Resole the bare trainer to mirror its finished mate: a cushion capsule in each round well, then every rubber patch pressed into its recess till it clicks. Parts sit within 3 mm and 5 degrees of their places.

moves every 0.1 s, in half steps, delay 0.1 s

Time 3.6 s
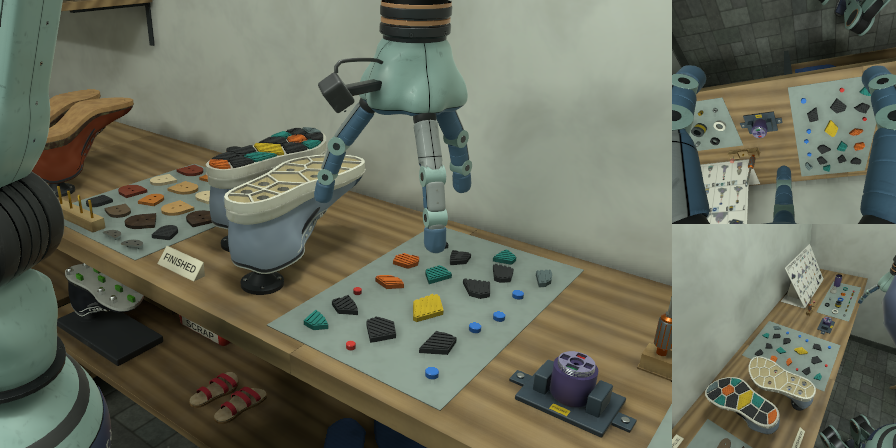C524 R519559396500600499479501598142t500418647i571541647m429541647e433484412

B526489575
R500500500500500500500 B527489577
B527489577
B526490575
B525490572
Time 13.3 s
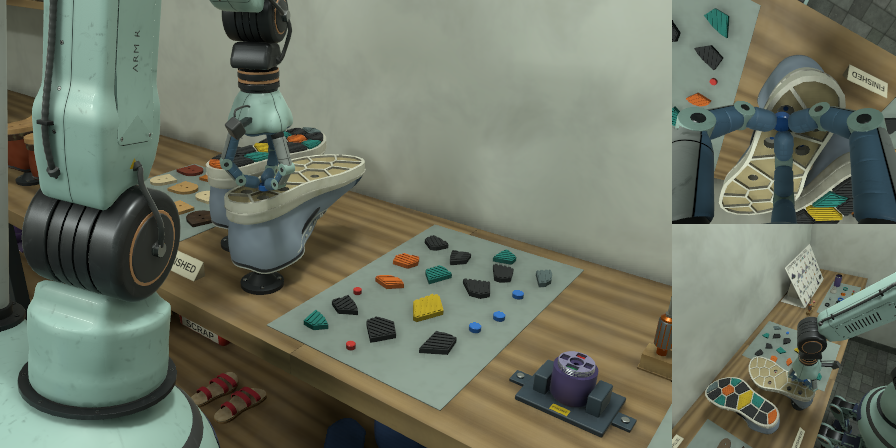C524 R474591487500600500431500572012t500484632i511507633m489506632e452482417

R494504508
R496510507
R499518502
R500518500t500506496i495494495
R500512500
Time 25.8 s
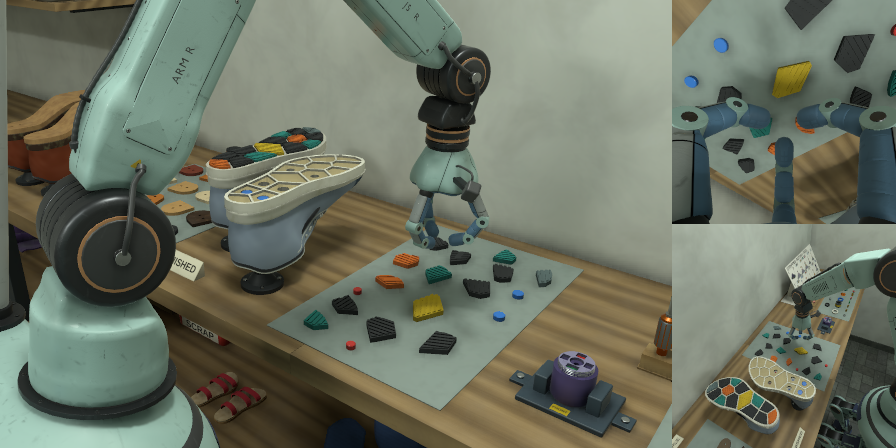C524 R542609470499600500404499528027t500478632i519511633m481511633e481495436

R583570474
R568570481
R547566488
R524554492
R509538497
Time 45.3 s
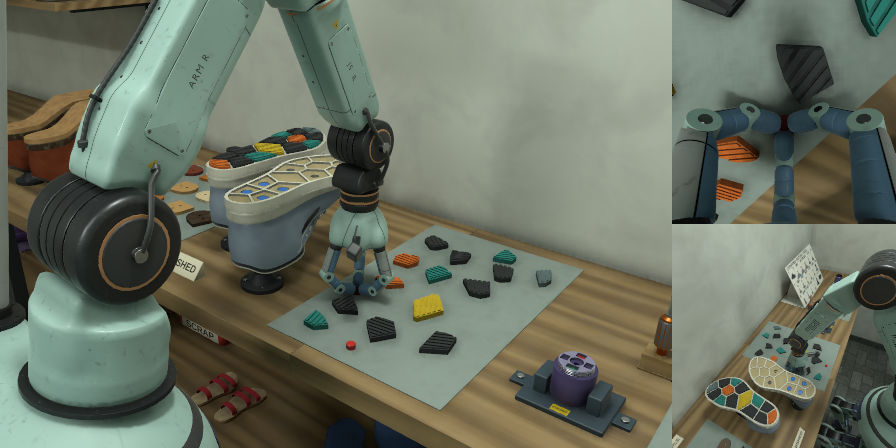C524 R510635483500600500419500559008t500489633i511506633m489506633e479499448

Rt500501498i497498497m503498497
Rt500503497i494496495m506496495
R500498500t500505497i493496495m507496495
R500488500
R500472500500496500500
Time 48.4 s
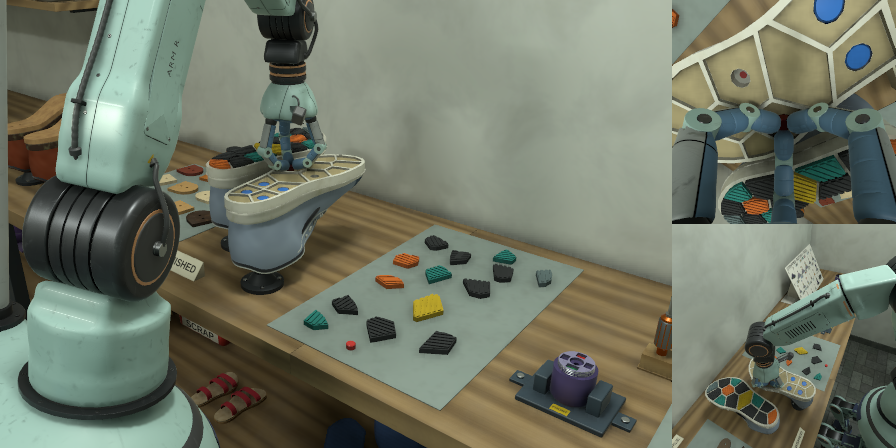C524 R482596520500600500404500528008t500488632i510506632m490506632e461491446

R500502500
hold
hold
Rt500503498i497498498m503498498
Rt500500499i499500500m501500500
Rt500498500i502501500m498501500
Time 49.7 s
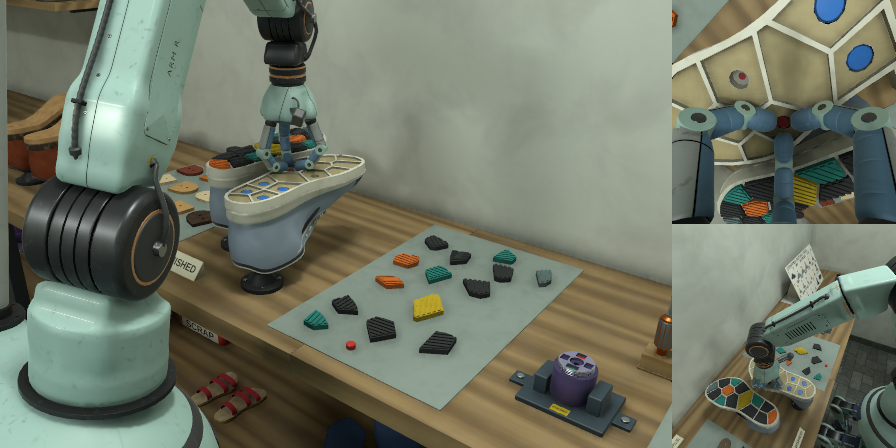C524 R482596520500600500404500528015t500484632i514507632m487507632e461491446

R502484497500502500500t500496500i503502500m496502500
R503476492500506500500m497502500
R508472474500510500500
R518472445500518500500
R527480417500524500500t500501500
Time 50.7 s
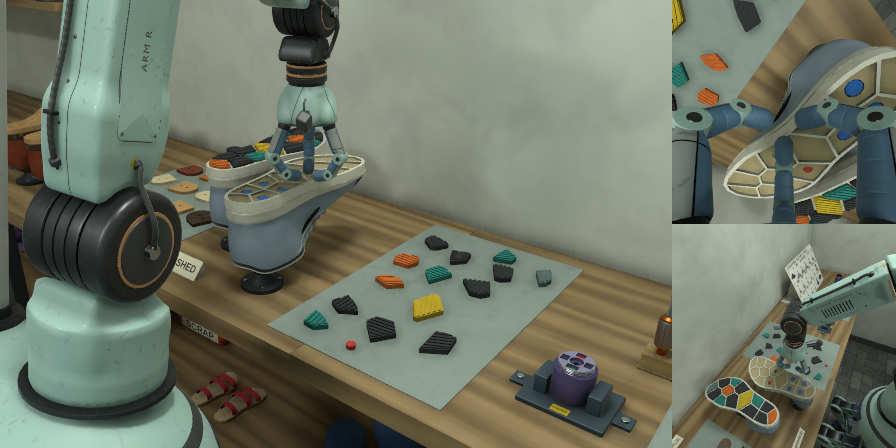C524 R492592488500600501416499555023t500481633i517509632m483510633e455483422

R535546395498524499500
R534554400498526499500
R533562404498526499500
R531568412498524499500
R528578420498522499500
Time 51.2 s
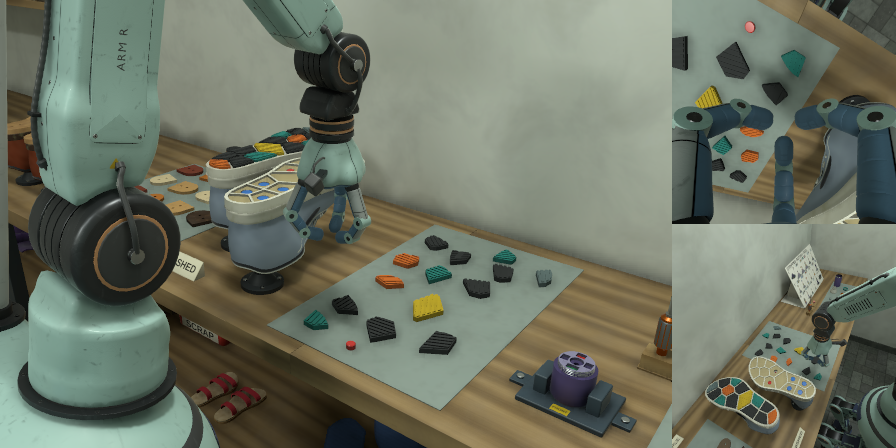C524 R501604463500600501430499572023t500481633i517509632m483510633e453482420

R524586429498520499500
R520586446498518499500
R512578465498512499500
R506562480498506499500
R503540492
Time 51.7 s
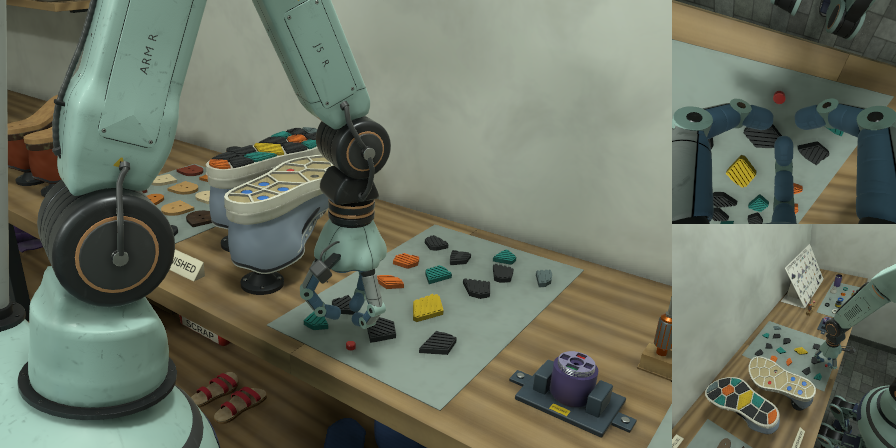C524 R506628445500600500444499583023t500481633i517509632m483510633e471488429

R499522497
hold
R500502500
hold
hold
R500508500
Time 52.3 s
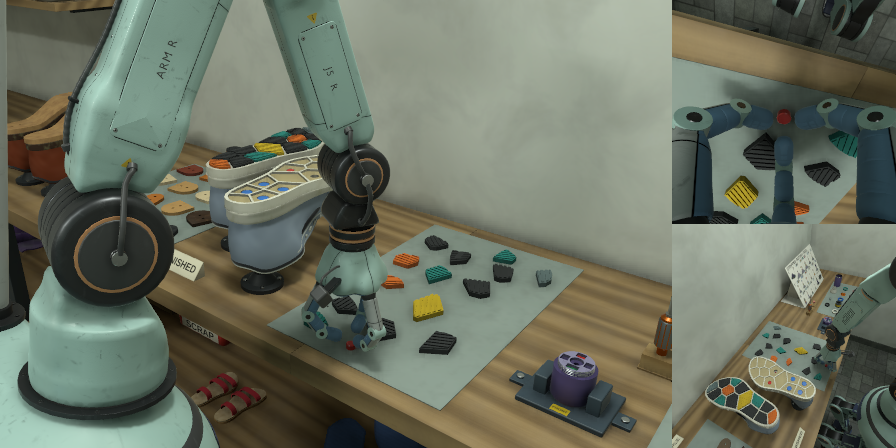C524 R506632444500600500444500583023t500481633i517509632m483510633e474490431

R500516500
R500516500
R502510501
hold
hold
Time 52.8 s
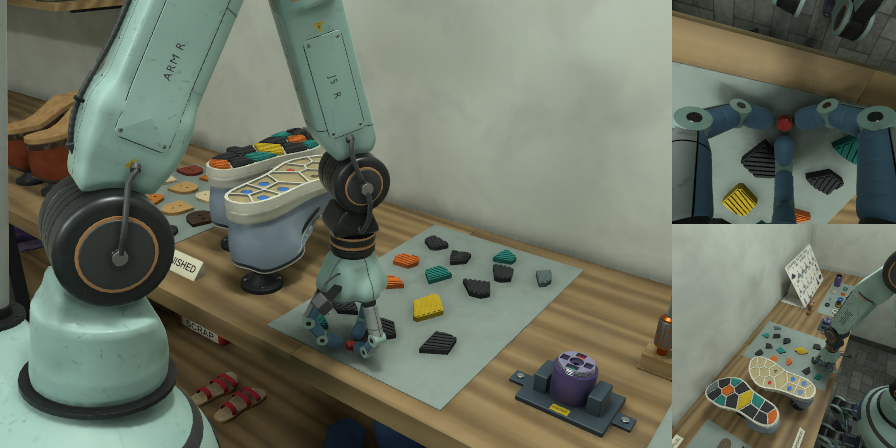C524 R507635445500600500444500583023t500481633i517509632m483510633e476492432

Rt500505500i496498500m504498500
hold
Rt500505500i496498500m504498500
Rt500504500i496498500m504497500
Rt500504500i496498500m504497500
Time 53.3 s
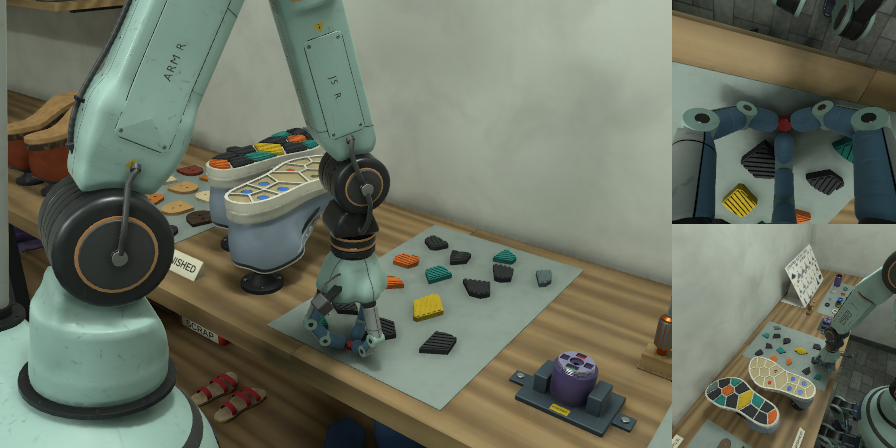C524 R507635445500600500444500583013t500487633i513507632m487508633e476491432

Rt500504500i496498500m504497500
Rt500505500i496498500m505498500
Rt500501498i498499498m503499498
Rt500503497i495497496m505497496
Ri495497495m505497495
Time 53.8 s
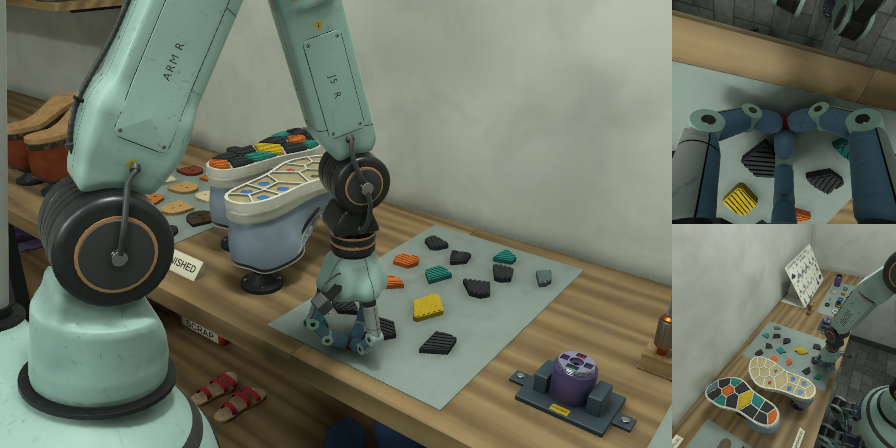C524 R507635445500600500444500583008t500489633i511506633m490506633e476491432

R500500500i494497496
R500490500500502500500t500504497i494497495m506497495
R499474502500504500500i493496495
R500450510500508500500
R498432521500510500500
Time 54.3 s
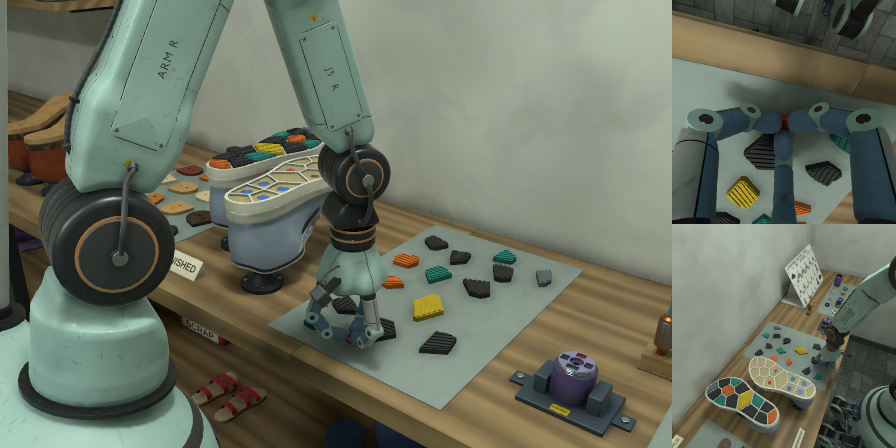C524 R507631445500600500446500584008t500489633i511506632m489506632e474490431

R496422538500512500500
R494418556500512500500
R489422570499512502500
R486430578499512502500
R486438582502512501500
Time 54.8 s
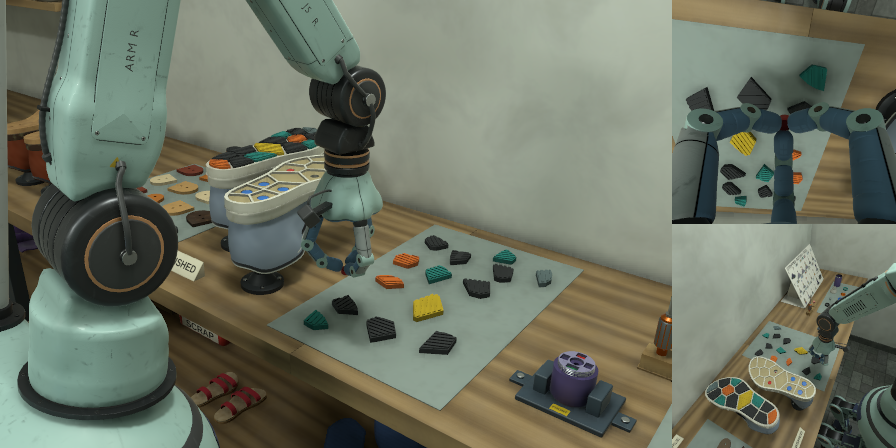C524 R504608461501600499457501590008t500489633i511506632m489506632e457483423

R482444587502514501500
R480450590502514501500
R479454592502512501500
R479458592501512503500
R478462596502512501500
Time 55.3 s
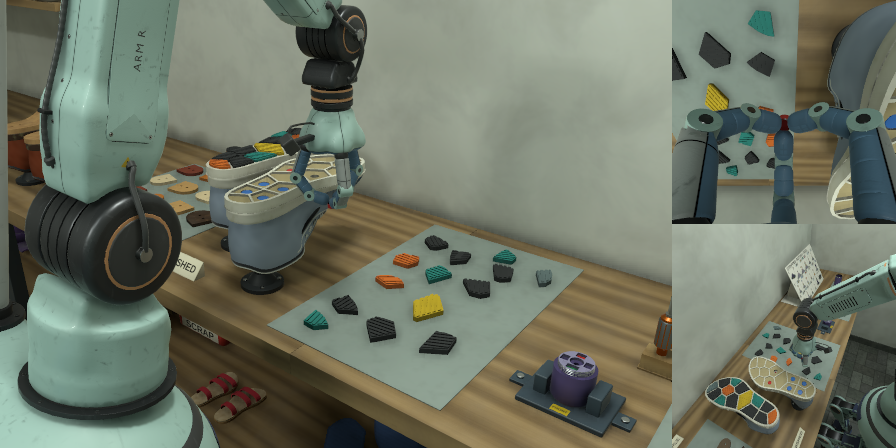C524 R499595483500600500467500595008t500489633i511506632m489506632e456483424

R477472598502510501500
R477480595502510501500
R478492582500508500500
R483504564t500505496i493495495
R490514539502502501500
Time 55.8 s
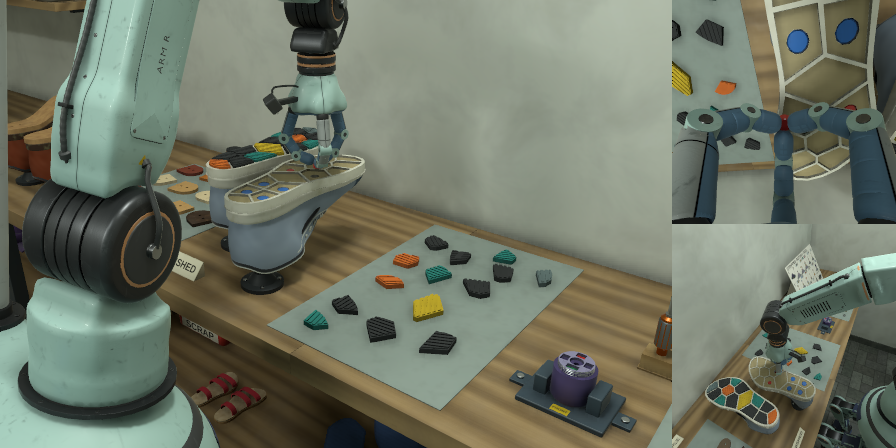C524 R493590509500600499476501597008t500489633i511506632m489506632e461488438

R498516518
R498512506
hold
hold
hold
R501510498
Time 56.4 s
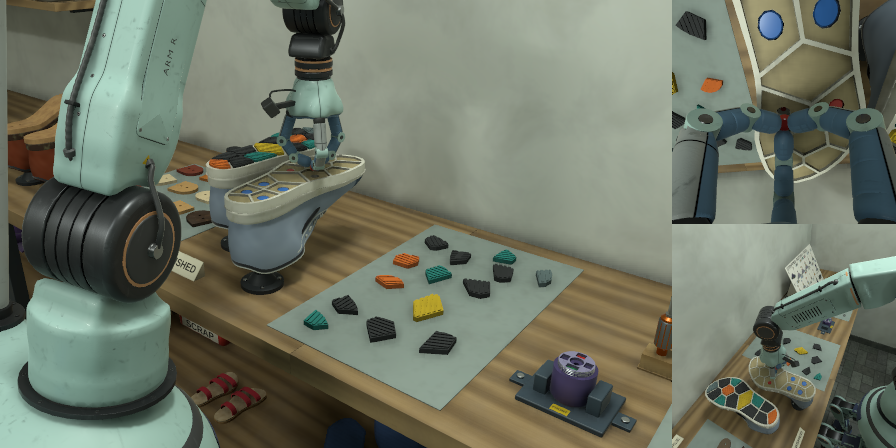C524 R492592512500600500477500597008t500488633i511506632m489506632e462489441

R499518497
R501518498
R500512500
R500508500
R500506500
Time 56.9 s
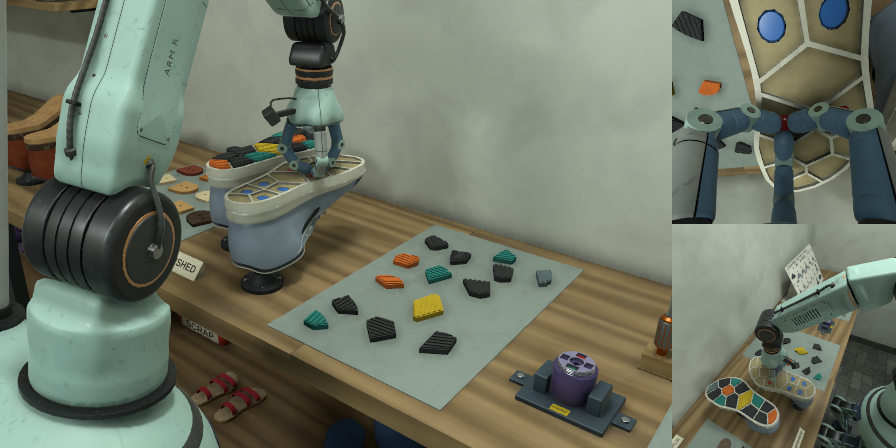C524 R493596511500600500477500597008t500489633i511506632m489506632e463490442

hold
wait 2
Rt500503498i496497497m503498498
Rt500499500i499500500m501500500
Rt500498500i502501500m498501500
Rt500496500i504502500m496502500
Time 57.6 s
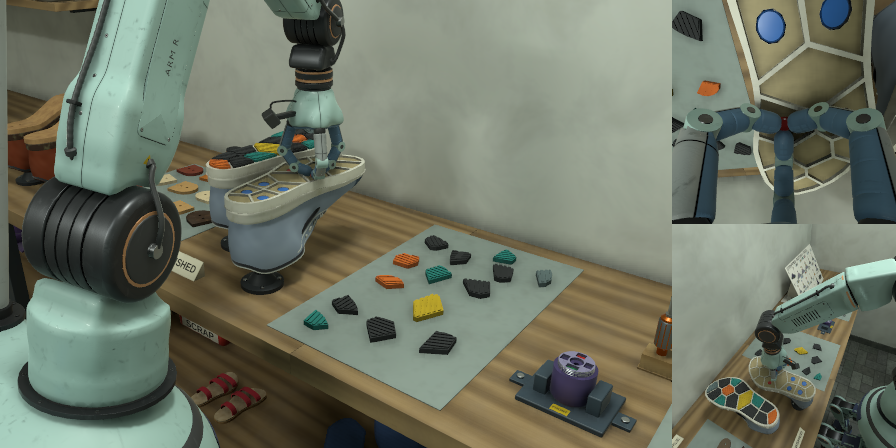C524 R493596511500600500476500597008t500488632i511506633m489506632e463490442

hold
Rt500497500i502501500
hold
Ri501501501m498501501
R500498500t500499501
R500492500
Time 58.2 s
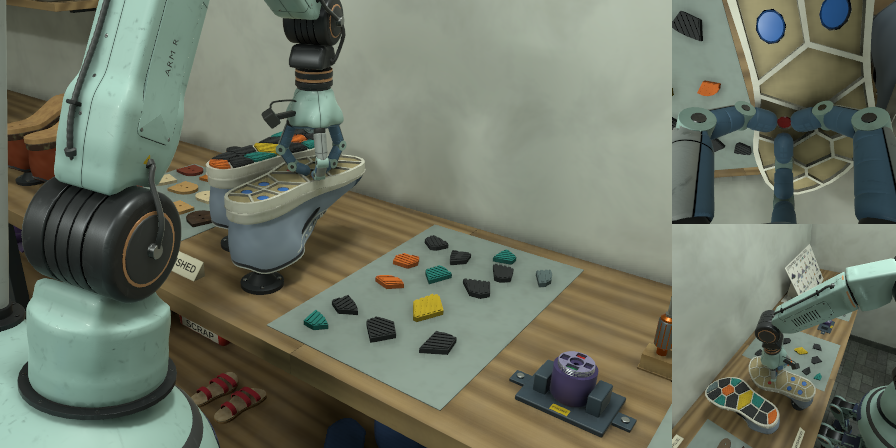C524 R493596511500600500476500597016t500484632i514508633m486508632e463490442

R501484498500506500500t500488500i510506500m490506500
R504478498500516500500t500489500i509505500m491505500
R515474488500532500500
R534470475500552500500
R551480460500566500500m499501500
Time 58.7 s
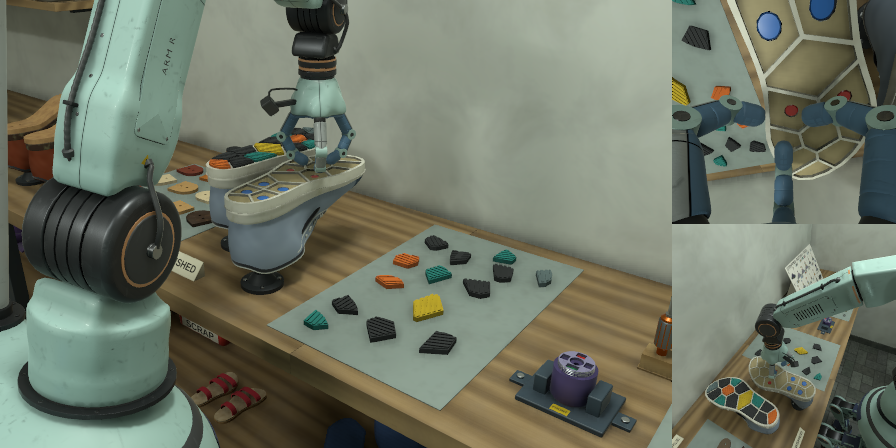C524 R496590509500600500501500600037t500473633i523513633m477513633e462488438

R566500448500572500500
R573520446498574499500
R572536447498574499500
R563550453498574499500
R557562459498574499500
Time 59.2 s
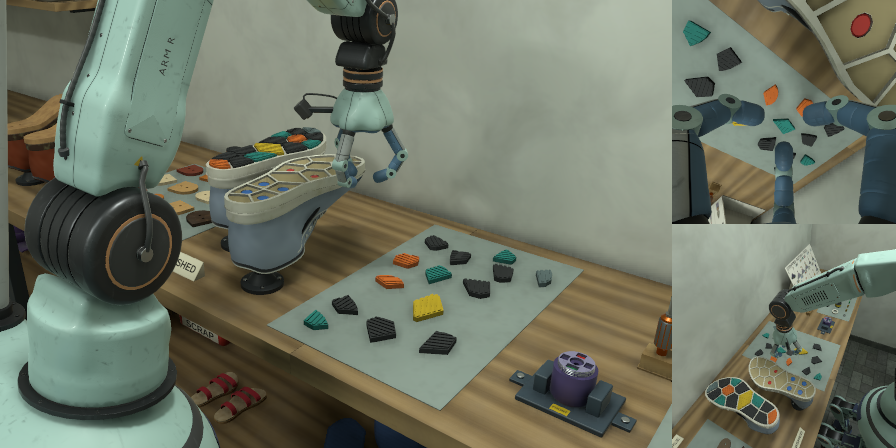C524 R514596495500600500565500576038t500473633i523513633m476514633e467489436

R550574466498572499500
R538584475500574500500
R525590485501570498500
R513594495499562497500
R504586501498550499500
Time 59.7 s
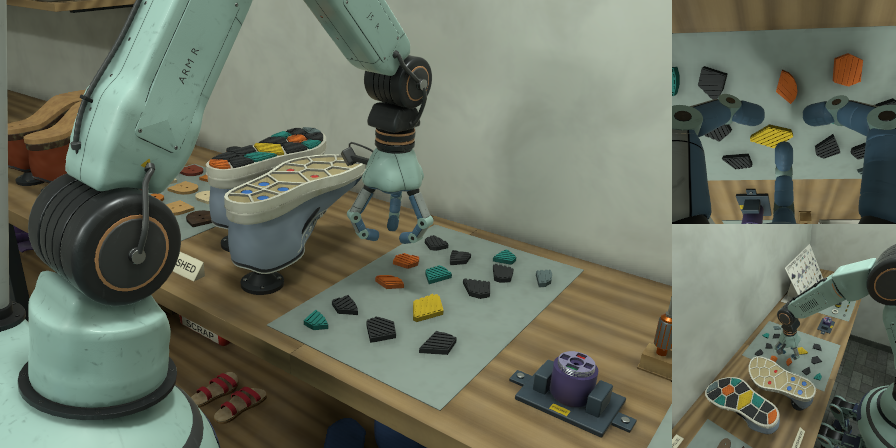C524 R523617489500600500597500526038t500473633i523513633m476514633e476495442

R499568504500532500500
R498550503501518498500
R499532502
R497518501500502500500
R500508500
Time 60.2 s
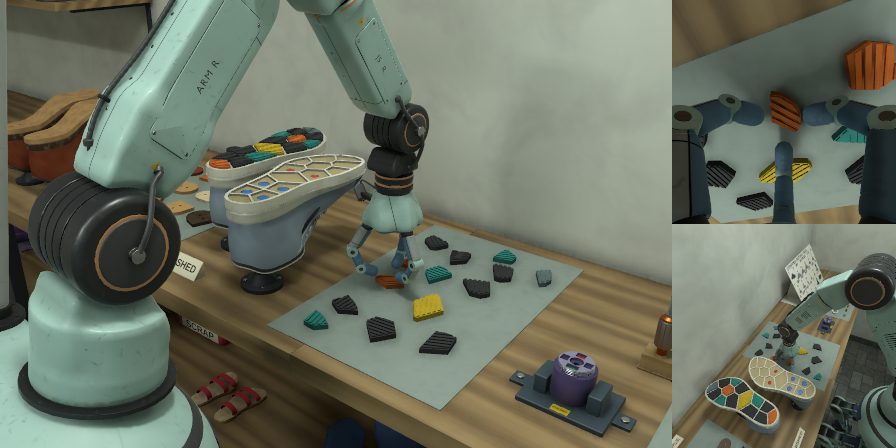C524 R523632489500600500600500504038t500473633i523513633m476514633e483503450

hold
hold
hold
R498508499
R497516501500498500500
R499514502
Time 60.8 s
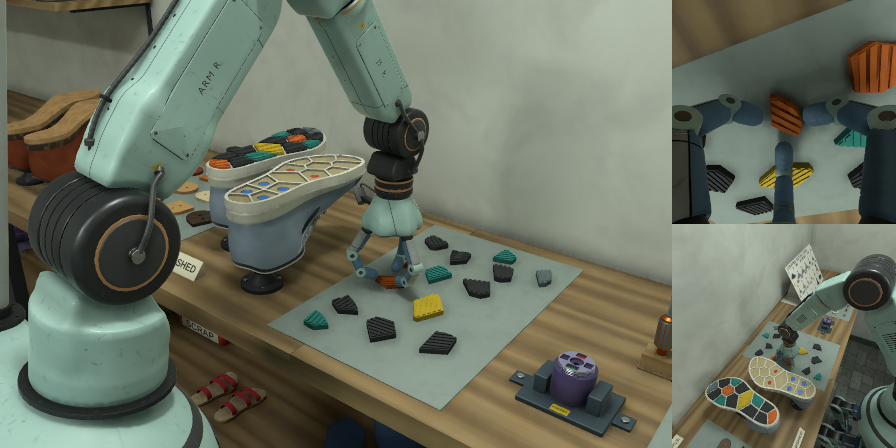C524 R523633489500600500600500504038t500473633i523513633m476514633e484503450

R500508500t500506500i495497500m504498500
R500504500
Ri495497500m504498500
Rt500503500i495497500m504497500
Rt500498500i500500499m504497500
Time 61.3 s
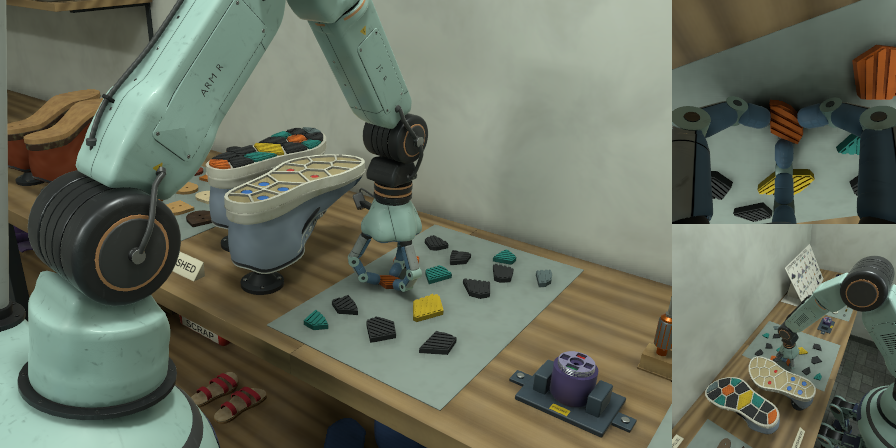C524 R523635489500600500600500505028t500478633i519511633m480511633e485504451

Rt500499499i498499498m502499499
Rt500502497i495497496m504498496
Rt500503498m504498497
R500498500t500502499m503499498
R501492498t500503499i495497498m504499498
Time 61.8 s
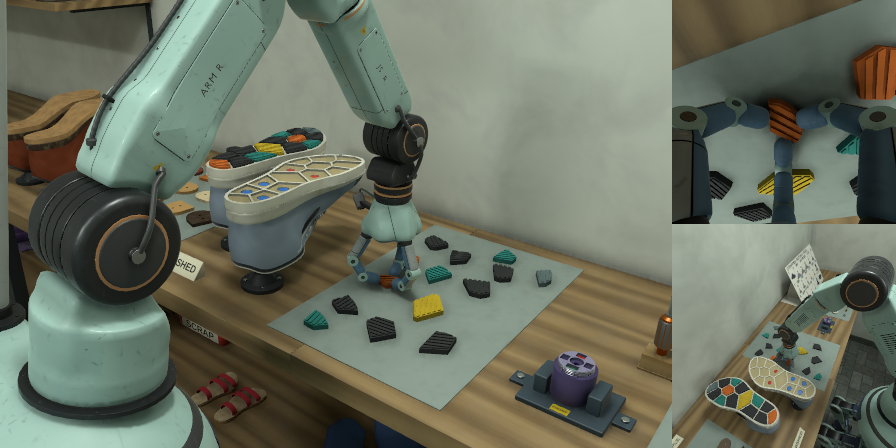C524 R523635489500600500600500505027t500477632i518510632m481510632e485504451

R501482498500498500500i494497497
R499468497500490500500t500503498
R497454493500478500500m505498498
R495444489500458500500
R491438489500438500500
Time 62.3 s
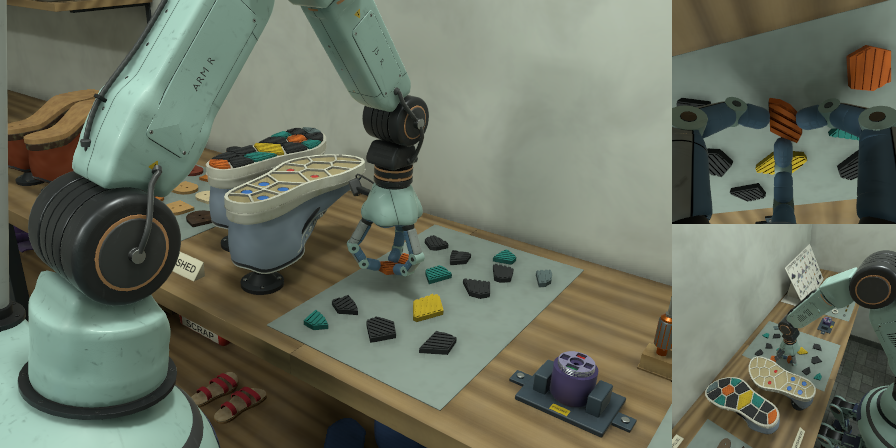C524 R523627488500600500598500518027t500477632i518510632m481510632e481500448

R486436488500430500500m505498497
R479438488500428500500t500504498i493496496m506498496
R472440488500426500500t500505498i492495496m507497496
R466444489499426502500
R460448492499426502500t500505497
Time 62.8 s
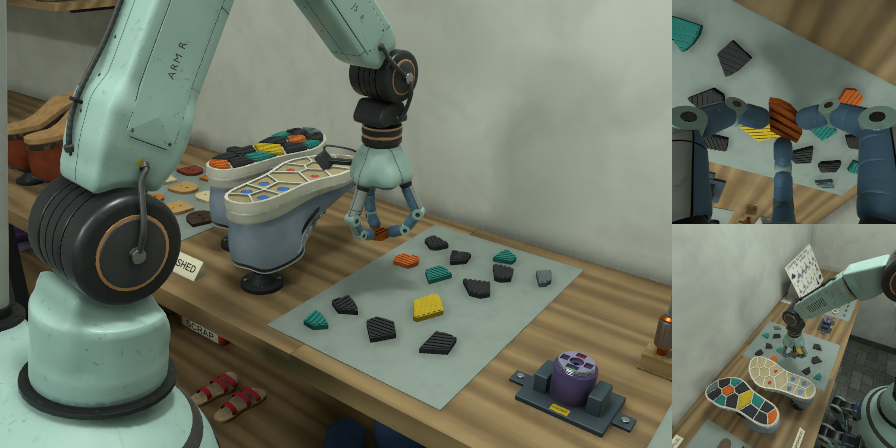C524 R516608485500600500561500580026t500478632i518510632m482509632e469490436

R454452493500428500500
R448456494500428500500i492495495
R446460495499426502500
R446464497499426502500
R442466500499426502500
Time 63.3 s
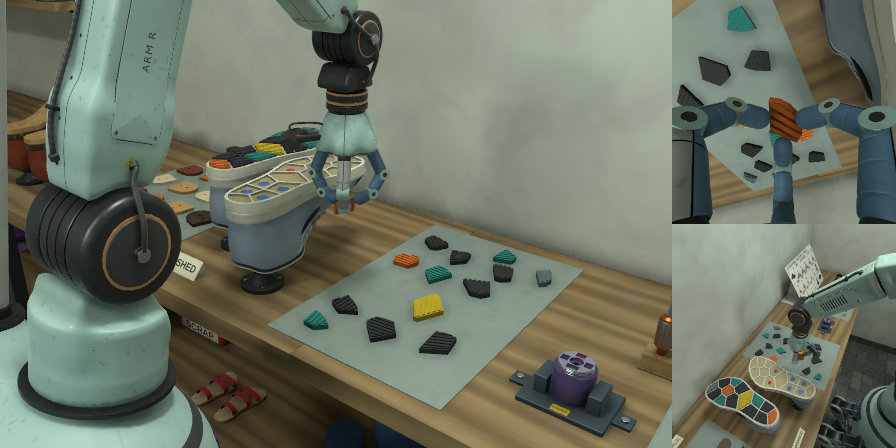C524 R502596483500600500496500600026t500478632i518510632m482509632e458484426

R440470500500428500500
R438474499502428501500
R436478502501426503500
R435482504499426502500
R436486505500428500500
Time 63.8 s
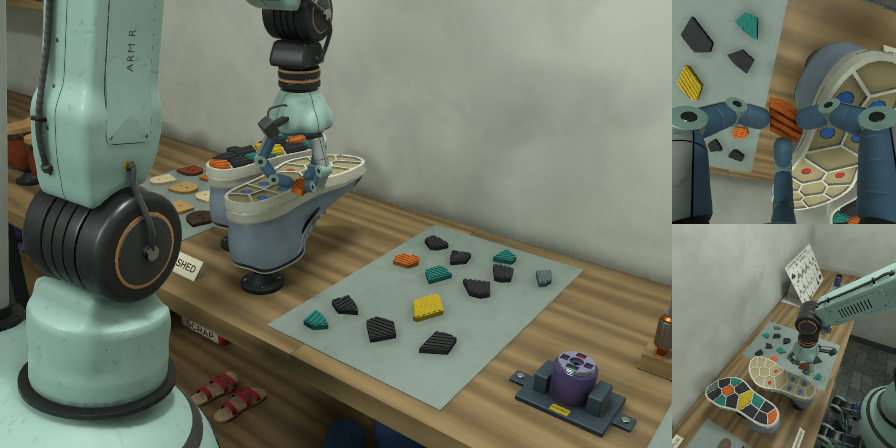C524 R487590484500600500438500578026t500478632i518510632m482509632e452482418

R435488504500430500500
R435494504499434502500
R437500503501444503500
R449506504501460503500m507499497
R461512505499476502500
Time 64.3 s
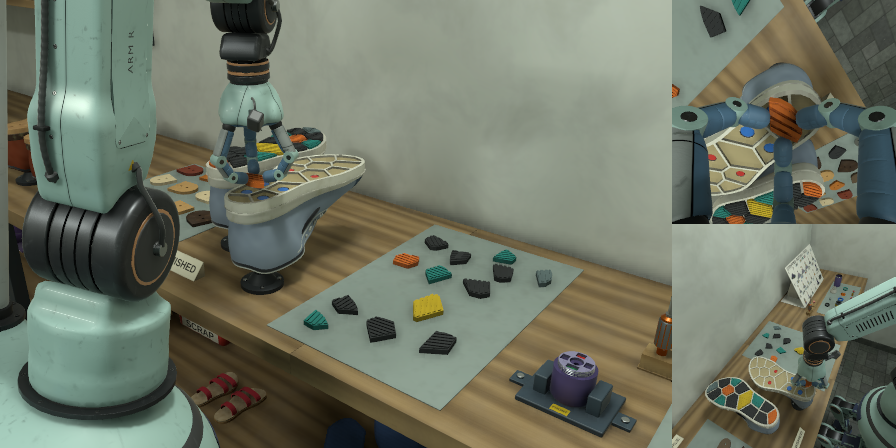C524 R469588485501600500404500529026t500478632i518510632m482510632e450481412

R476514503500488500500t500504498i493496496m506499498
R490512500
R497508501m506499497
hold
R500500500
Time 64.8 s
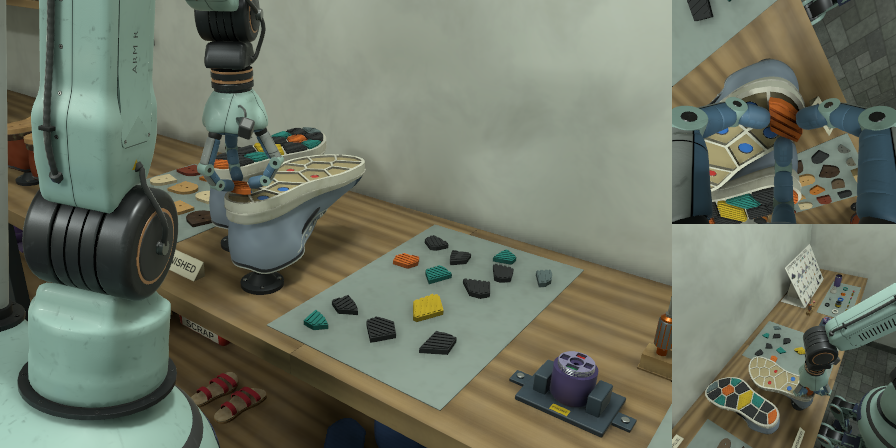C524 R465591486501600500402500521026t500478632i518510632m482510632e451481413

hold
hold
hold
R502508501
R501516503
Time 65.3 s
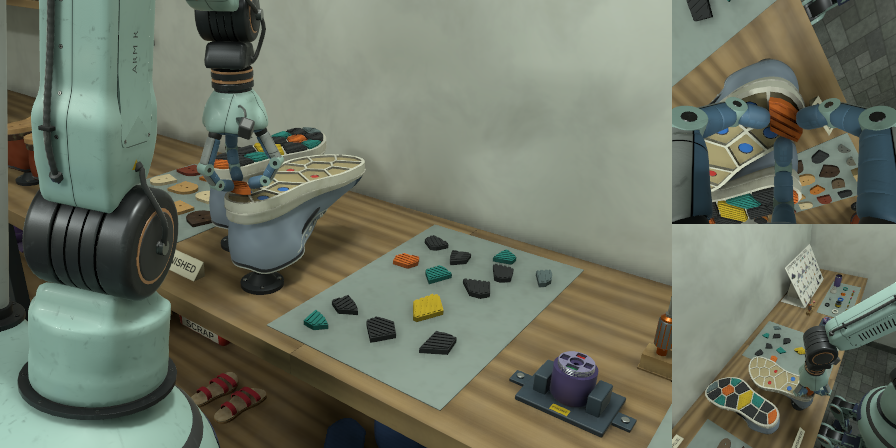C524 R465591486500600500402500521026t500478632i518510632m482510632e451481413

R499516502
R500512500
R500508500
R500504500t500503498i494496496m505500497
R500502500t500501499i498499499m502500499
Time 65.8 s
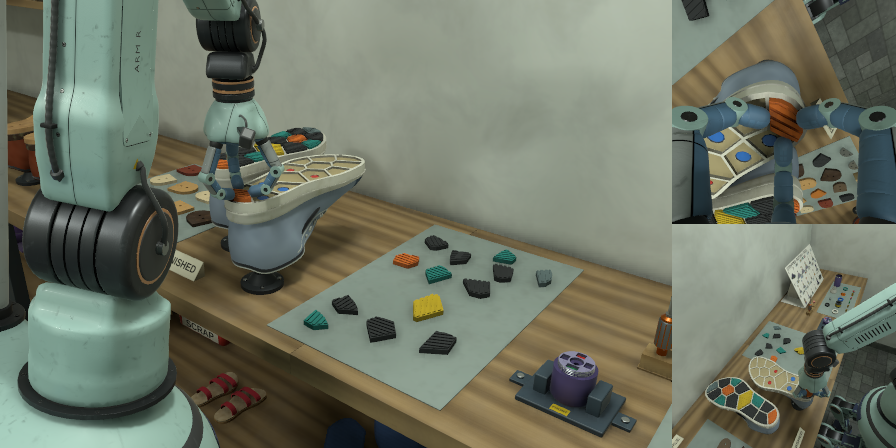C524 R465594486500600500402500522026t500478632i518510632m482510632e452482415

Rt500499500i501501500m499500500
Rt500497500i502501500m497501500
Ri502501500
Rt500499500
R500498500m499501500
R500492500
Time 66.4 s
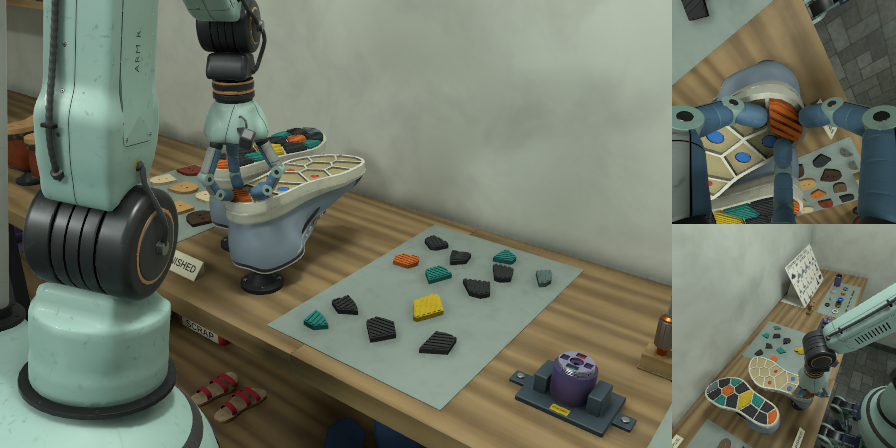C524 R465595486500600500402500521032t500475632i520512633m479511632e452482416

R500484500t500506500i496498500m504498500
R500486500m504498500
R498492499i496498500m504498500
R498496499t500503500i496498500m504498500
R501498498t500503500i496497500m504498500
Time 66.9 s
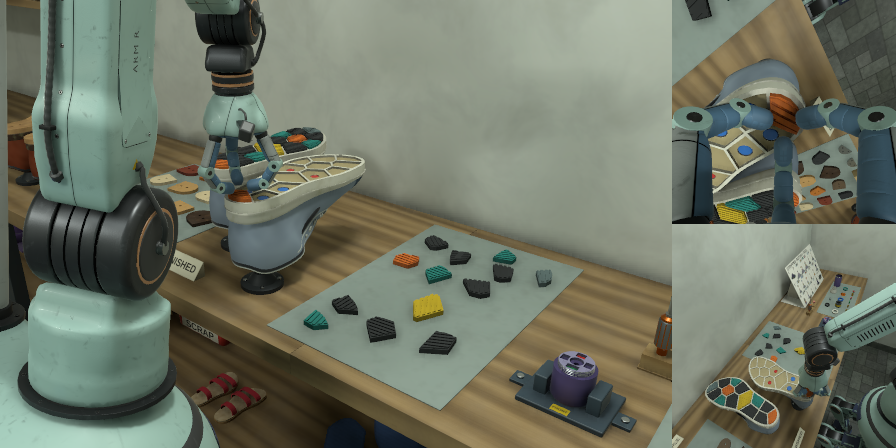C524 R465592486500600500402500521023t500481632i517510633m482509632e451481414

R501498498t500503500i496497500m504498500
Rt500503500i496497500m504498500
R498502499t500504500i495498500m504498500
R498506499t500504500i495498500m504498500
R498506499t500504500i495498500m504498500
